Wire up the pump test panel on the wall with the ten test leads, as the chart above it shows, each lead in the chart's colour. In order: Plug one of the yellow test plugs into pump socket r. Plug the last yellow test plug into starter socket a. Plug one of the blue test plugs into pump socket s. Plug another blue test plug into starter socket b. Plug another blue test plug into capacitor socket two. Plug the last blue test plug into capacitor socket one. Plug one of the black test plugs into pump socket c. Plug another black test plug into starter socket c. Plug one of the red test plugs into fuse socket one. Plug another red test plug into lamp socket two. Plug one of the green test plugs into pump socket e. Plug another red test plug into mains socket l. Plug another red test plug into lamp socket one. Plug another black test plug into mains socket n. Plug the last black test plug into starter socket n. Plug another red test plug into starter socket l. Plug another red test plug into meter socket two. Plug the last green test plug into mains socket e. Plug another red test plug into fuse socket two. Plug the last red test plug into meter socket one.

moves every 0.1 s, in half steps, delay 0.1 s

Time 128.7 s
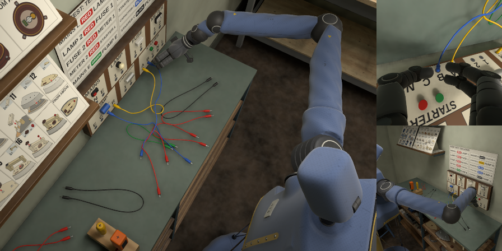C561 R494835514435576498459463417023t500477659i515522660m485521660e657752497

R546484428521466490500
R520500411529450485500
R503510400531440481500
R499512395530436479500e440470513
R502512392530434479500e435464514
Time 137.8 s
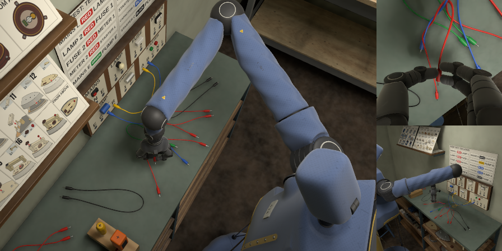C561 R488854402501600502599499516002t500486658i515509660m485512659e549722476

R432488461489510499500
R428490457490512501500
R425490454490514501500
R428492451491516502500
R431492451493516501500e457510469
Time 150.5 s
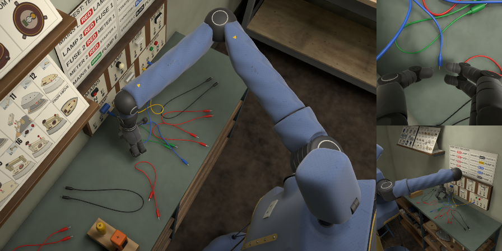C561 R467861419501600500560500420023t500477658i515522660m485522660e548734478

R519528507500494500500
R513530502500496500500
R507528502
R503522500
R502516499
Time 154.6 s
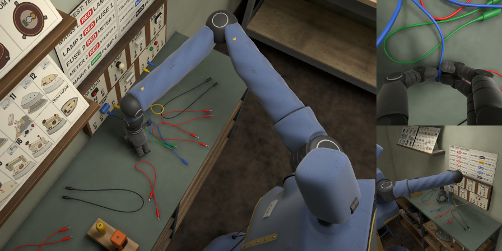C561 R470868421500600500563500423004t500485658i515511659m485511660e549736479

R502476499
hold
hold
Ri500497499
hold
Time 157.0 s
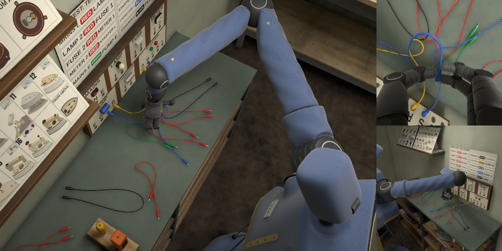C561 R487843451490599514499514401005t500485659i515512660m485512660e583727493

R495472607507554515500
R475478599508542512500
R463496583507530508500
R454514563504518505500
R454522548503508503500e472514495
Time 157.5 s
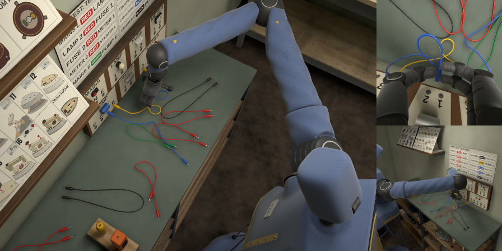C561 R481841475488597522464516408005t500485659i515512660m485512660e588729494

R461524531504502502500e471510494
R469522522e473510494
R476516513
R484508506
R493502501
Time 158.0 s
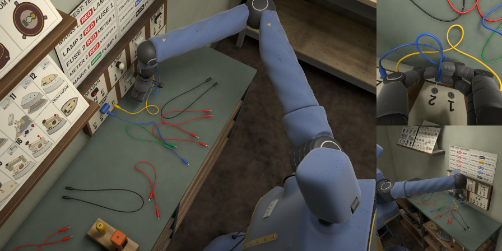C561 R473846482488596523463517409005t500485659i515512660m485512660e582731493

R499500498
hold
hold
hold
R494494502
R488492508
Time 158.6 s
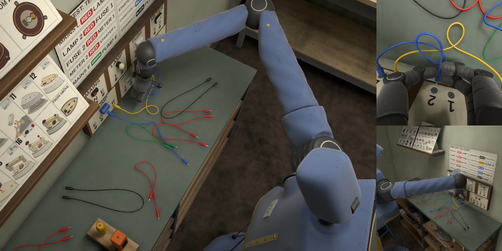C561 R472847482487596523463517409005t500485659i515512660m485512660e581731493

R484494509
R485496507
R488498505
R491498502
R493498501
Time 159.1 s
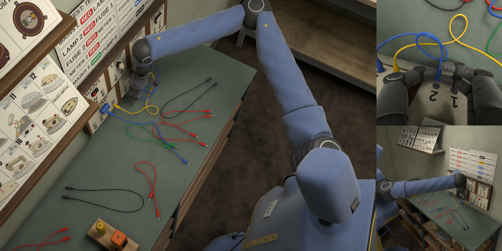C561 R468847485488596523463517409005t500485659i515512660m485512660e578731492

hold
R497496500
hold
hold
Rt500504498i500496498m500495498
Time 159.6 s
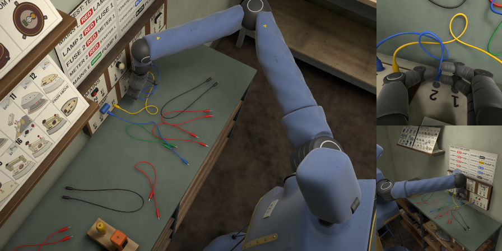C561 R468847485487596523463517409004t500485658i515511660m485512660e578731492

hold
Rt500505497
R499494498500502503500t500506497i500495497m500494497
R499490498500502506500
R497486497502504509500
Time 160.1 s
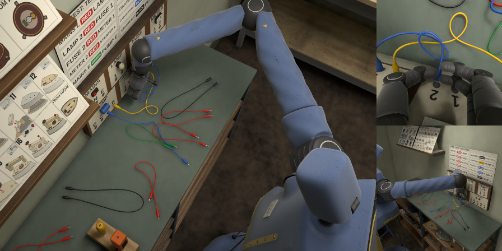C561 R468847485486596523462517409003t500485659i515511660m485511660e579732492

R496484498503508513500
R496486498502508514500
R496486498501508513500m500495498
R496488498501506510500t500505497i500497499
R495490497
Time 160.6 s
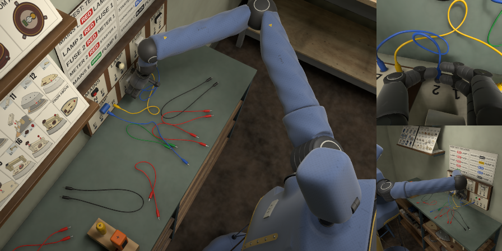C561 R467844485478594526455514412003t500485659i515510659m485512661e584733494

R495490497503500503500
R496490498501500502500
R496492498
R499492498
hold
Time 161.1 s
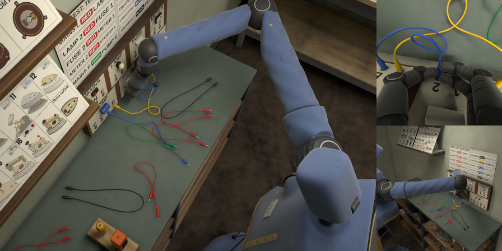C561 R466843485477594526454514412003t500485659i515510659m485511661e584732494

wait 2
R497494497t500510494i500494497m500492495
R496494498t500515491i500490495m500488493
R493492498503500503500
R492490497502498506500t500516490i500489494m500487492
R490488498505498509500m500486492e507498502
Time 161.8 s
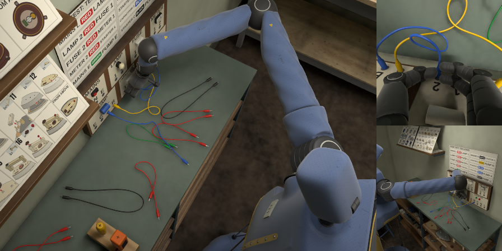C561 R466843485476593527454514412003t500485660i515509659m485511661e585733494

R490488498506498510500t500517489i500488494
R489488499506498513500m500486492
R487492501508498515500t500518488i500487493m500491496
R484492500508498515500t500519488i500485493
R484494500508496515500
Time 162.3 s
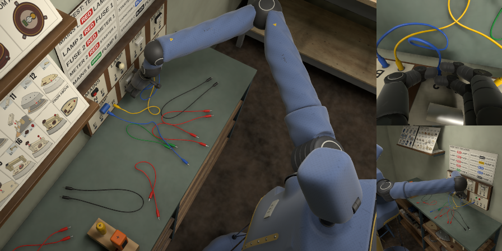C561 R465843486468589532454514412000t500486660i515510659m485499655e589733496

R486494502506496516500t500520487i500484492m500495498
R489494499506498513500t500521486i500483491m500494497
hold
R486494499501498504500t500522485i500482491m500494496
hold
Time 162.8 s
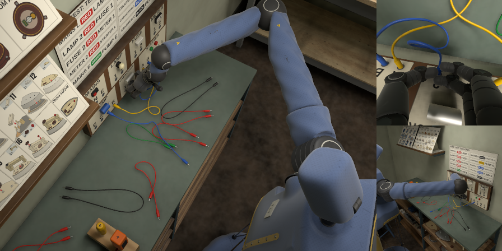C561 R465843486460585535454514413000t500486660i515510660m485498656e594736497

hold
R496494498
R503496497
R505496496
hold
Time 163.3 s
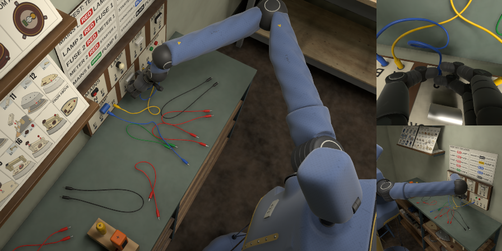C561 R465843486459585535454514412000t500487661i515510661m485498656e595736497

hold
Rt500519486i500483491m500496497
R500496494t500508493i500494495m500506501
Rt500495496i500506498m500514502
Rt500490499i500511499m500520503
Rt500488500i500512500m500518503
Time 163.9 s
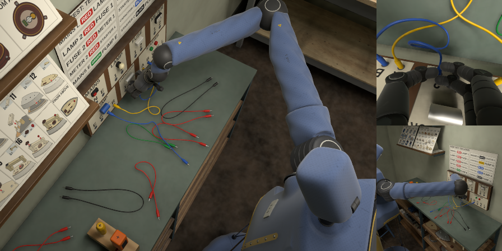C561 R465843486459584534454513412002t500486658i515513659m485507657e595736497

Rt500492501i500508501
Rt500498499i500503500m500505501
hold
Rt500501500i500499500
hold
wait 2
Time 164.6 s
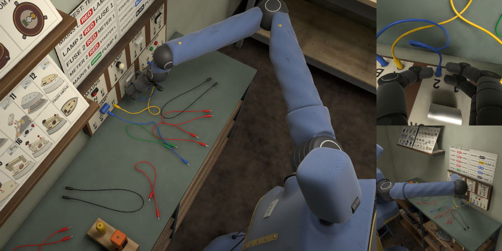C561 R465843486459584534454513412022t500477659i515521660m485521660e596736497

R512480489
R523464480
R536454471e525484502
R547456462500498497500e531480502
R559462449502488493500
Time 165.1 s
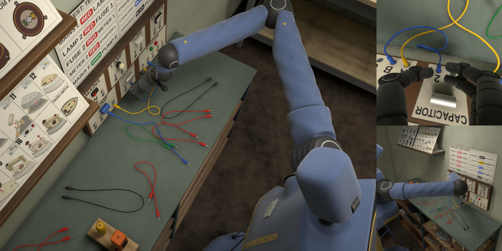C561 R472835481458584534455514412022t500477659i515521660m485521660e601733498

R567470439504478486500
R561486439510462478500
R550502438513448473500e507490499
R543512436511440470500
R540512436509438471500
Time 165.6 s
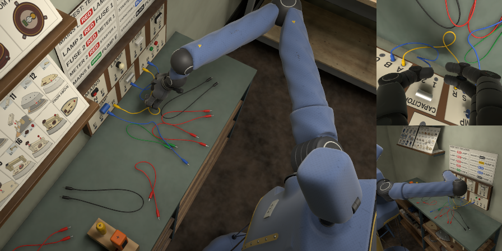C561 R487833465463589527493526404022t500477659i515521660m485521660e606730498

R540512436509436471500
R541512438509438474500e496494498
R541514435509436474500e489490496
R543514433510436475500e487492498
R543514433510436478500e483496496
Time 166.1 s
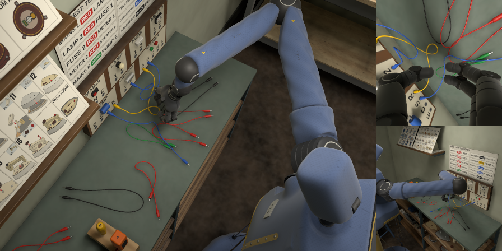C561 R498837449472595517553529420022t500477659i515521660m485521660e604728497

R541514435510434481500
R541512435508432482500
R543512433507430483500
R543514433504430483500e494498500
R544514435504430483500
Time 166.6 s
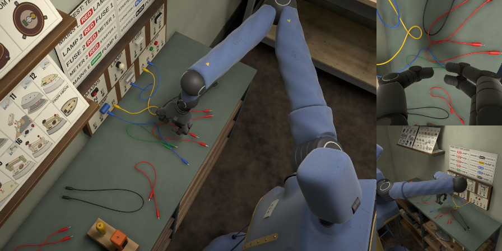C561 R509841432480598509593522470022t500477659i515521660m485521660e599727496

R543512433502430485500
R543512433501428483500
R541514435501428483500e467496492
R541514435502430485500
R538512440502434487500
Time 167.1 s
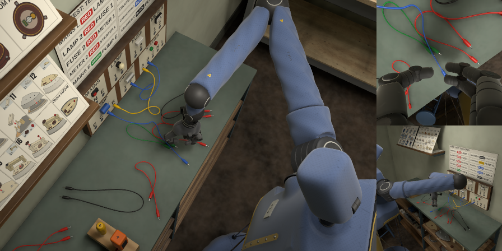C561 R521846415491600502593508535022t500477659i515521660m485521660e589725494

R535512446501442489500
R530514452499450490500e464502489
R527518458501456492500
R519528470499468493500
R513534481499480496500
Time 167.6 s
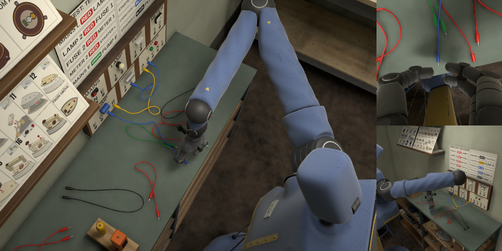C561 R528851404499600500570501572022t500477659i515521660m485521660e578726491

R508530491
R503520495500498500500
R500508497
hold
hold
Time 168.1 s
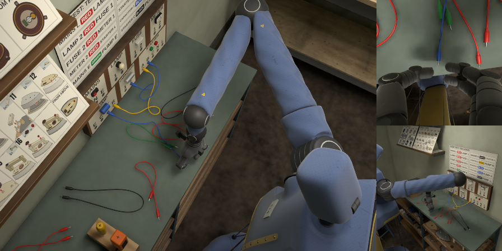C561 R529856403500600500567500574022t500477659i515521660m485521660e575730491

hold
R494510502
R488522508
R484530512e505518506
R481530514
R482530513
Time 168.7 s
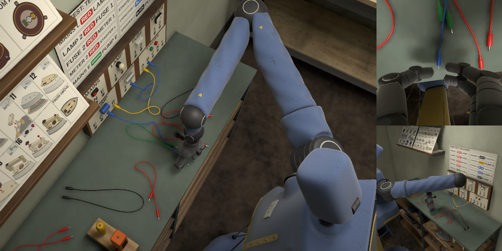C561 R526861405500600500567500574022t500477659i515521660m485521660e574733491

R487530509500502500500
R492528507
R497526503
R500522500
R500518497
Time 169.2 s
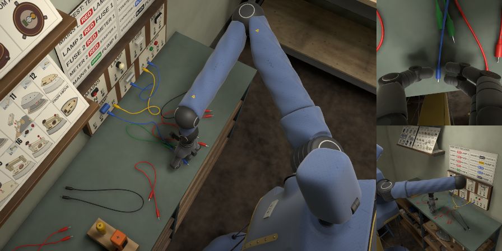C561 R524870408500600500567500574022t500477659i515521660m485521660e573738491

R502514496
R502510496
hold
hold
Ri500501502m500500502
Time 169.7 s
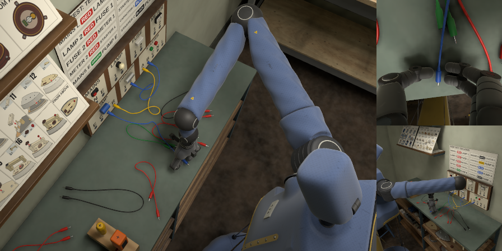C561 R523871408500600500567500574022t500477658i515521659m485521659e573739491

hold
Rm500501502
hold
Rt500503501i500497502m500497502
Rt500504501i500496501m500496501
hold
Rt500503501i500496501m500496501
Rt500503501i500496501m500496501
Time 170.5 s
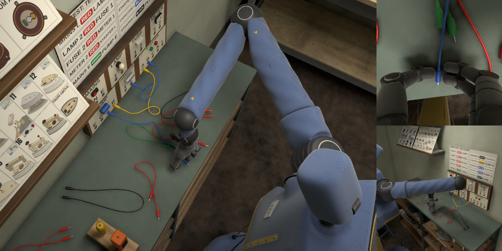C561 R523871408500600500567500574014t500481658i515518659m485518659e573739491

Ri500496501
Rt500503501i500496501m500496501
Rt500503501i500496501m500496501
Rt500503501i500496501
Rt500498501i500496501m500502501
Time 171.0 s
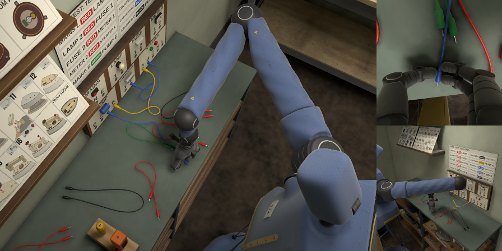C561 R523871408500600500567500574006t500484658i515512659m485513659e573739491

Ri500496501
Rt500502499i500499500m500498500
hold
R500502497
R500492497
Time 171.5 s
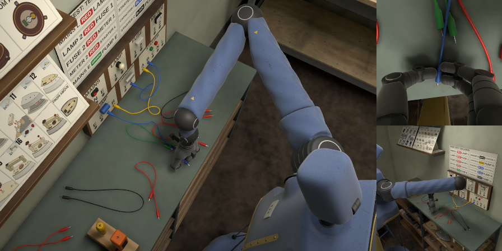C561 R523871408500600500567500574006t500484658i515511659m485513659e573739491

R502484496e511490504
R503478497t500503499i500498499e508482501
R503470497m500498499e513482502
R500466497t500503499i500498499
R500476497i500498499m500497499
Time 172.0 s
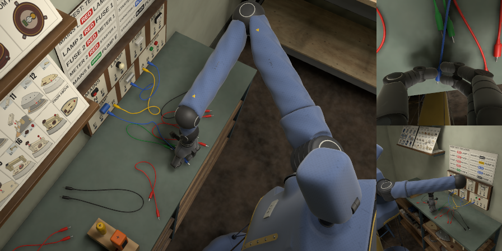C561 R524866408500600500567500574004t500485658i515511659m485512659e574735491

Rt500504499i500497499
Rt500504498m500496498
Rt500505498i500496499m500495498
Rt500505497
R502494496t500506497i500495498m500494498
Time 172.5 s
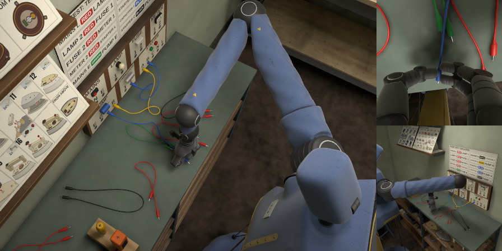C561 R523865408500600500567500574003t500486658i515510660m485512660e574734491

R502480499500502500500t500507496m500494497
R498462501500506500500i500495497m500493497
R492446509501516502500t500508496i500494497
R485440519503530503500e530470503
R478442527503542503500t500509495i500493497m500492496e532468504
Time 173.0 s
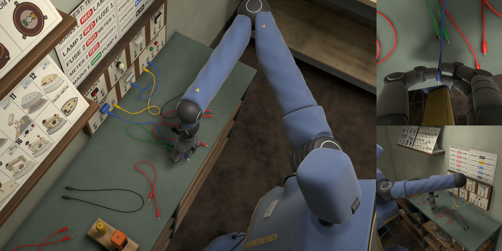C561 R522855410498600500576501565002t500486659i515510660m485512660e579729492

R472448532503552503500e531476505
R469458538501560504500e532486506
R465466542501564507500t500511494i500492495m500490495e535490509
R466476543501568510500
R464484544501570510500
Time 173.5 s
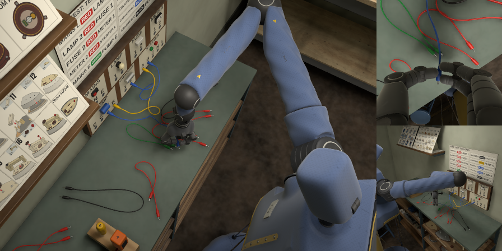C561 R513845421494600503599506515002t500486659i515509660m485512660e586724493

R464490544501570513500
R464494544502570514500e514508504
R464496544503568513500e504502502
R463494543505568512500e490502498
R463494543505570512500e487502498
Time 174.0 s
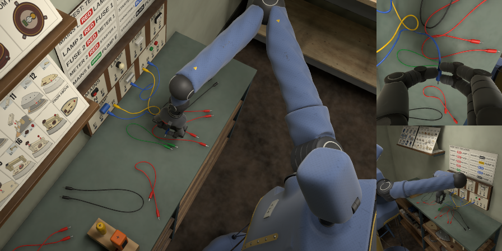C561 R503844434487599511587516454002t500486659i515509660m485512660e588725494

R463494543506570513500e479500494
R465492542506568513500e474496491
R463490543508568512500e466474485
R462488541506568510500e456462477
R462486541508568512500e453470477
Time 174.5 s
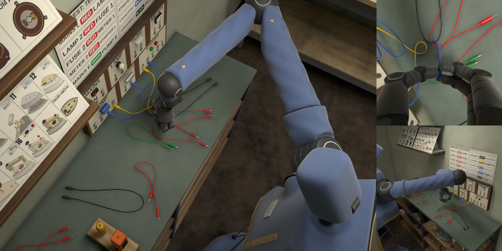C561 R492842446488596524541527413002t500486659i515509660m485512660e579720490

R462488541508566512500e455480478
R463488543508566512500e450466470
R463486543508564512500e454466471
R463484543509560513500e460484479
R459494547509550513500e464504486
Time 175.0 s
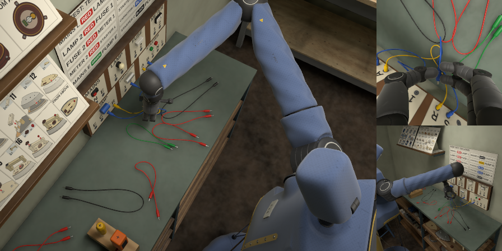C561 R482839458495594535482534408002t500486659i515509660m485512660e567713483

R453506549508540512500e463514488
R451516548505528509500e465522491
R456522541504514505500e471526494
R465522533503506503500e479524497
R473520524
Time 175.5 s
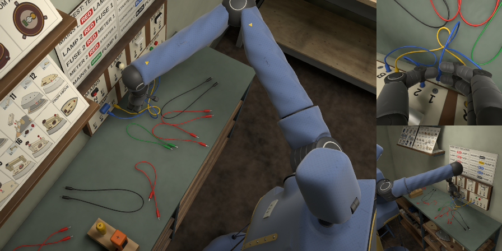C561 R470844471498592539459535416002t500486659i515509660m485512660e559716480

R482514516
R488508511
hold
hold
hold
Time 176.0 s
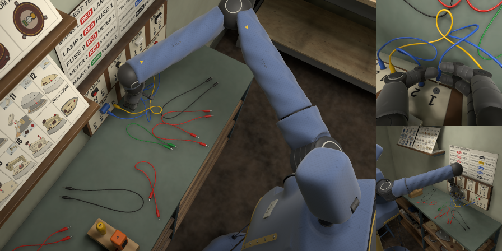C561 R467847474497592540459535416002t500486659i515509660m485512660e557718480

R500498497
hold
R497494500
R491488502
R486486505
R484492506
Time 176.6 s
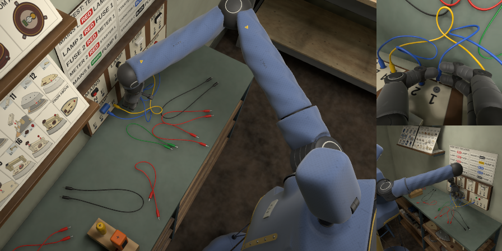C561 R466846474497592540459535416002t500486659i515509660m485512660e556718479

R487496506
R493498504
R494498502
R496498501
R496498501
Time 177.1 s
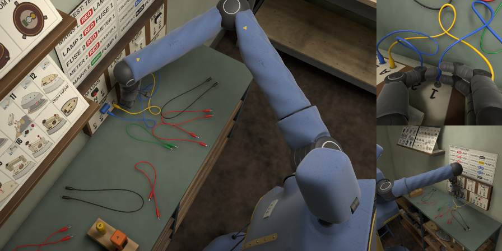C561 R463846476497592540459535416002t500487659i515509660m485512660e555719479

hold
hold
hold
hold
R497496497501500502500t500509494i500493496m500491496
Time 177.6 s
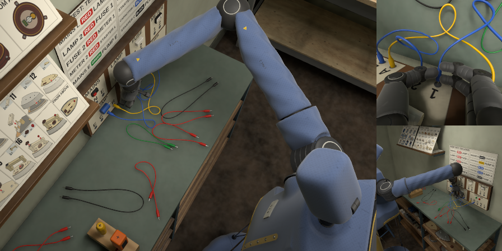C561 R463846476497592540459535416002t500487659i515509660m485512660e555719479

R496492495501500504500t500508495m500492496
R496492495504498507500t500507496i500494497m500493497
R496490495505498512500i500495497m500494497
R493488495506498513500t500506496
R490486498505498512500t500506496m500494497e514498507
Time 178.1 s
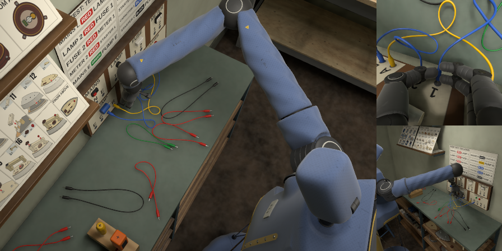C561 R462845476490590543457535416002t500486659i515509660m485512661e558719480

R489488496504498507500i500496498e508496503
R492490497502498506500e504500502
R493492498t500507496
hold
R493492498
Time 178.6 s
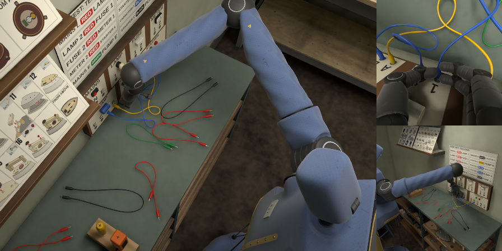C561 R461844476486589544457534417003t500485660i515509660m485511661e559718481

Rm500495497
hold
Rt500507496
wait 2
Rt500511494i500493497m500492496
R495494497t500517489i500488493m500487492
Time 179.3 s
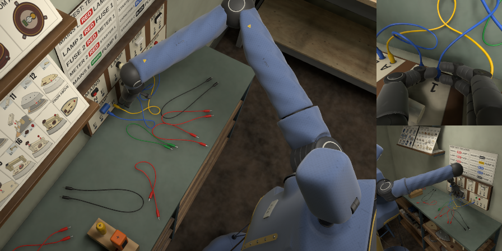C561 R461844476486589544457534417003t500485660i515509660m485511660e559718481

R492492497503498503500t500521486i500485491m500484490
R489490496502498506500
R487488498505496509500t500521485
R485488498508494512500i500485491m500484490
R485490498508494515500t500522485
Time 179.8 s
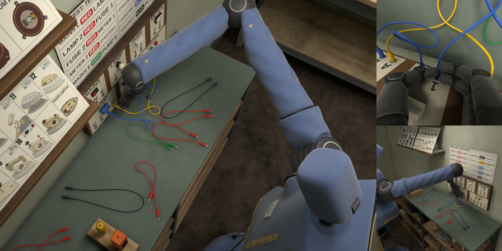C561 R460844476481587546457535417002t500485661i515508659m485510660e561718481

R486490499508494515500
R486492499509492516500
R486494499509492516500e530528522
R487496498506492516500t500522484i500483491m500495498e532538525
R486496499506492513500e531536523
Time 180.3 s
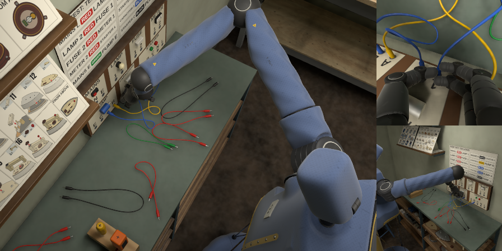C561 R459843477468580550456534417000t500486661i515509659m485499654e567723485

R486496499505494509500
hold
hold
R487492498
R489490496
